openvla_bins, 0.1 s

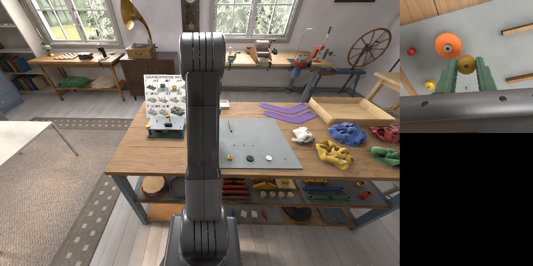R 62 -47 871, 0 75 66, 17 -65 74, 27. Base. Head 3 41. Camera 679, 0 -75 -66

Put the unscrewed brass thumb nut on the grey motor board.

139 130 126 128 154 152 1 128 128 128 128 128
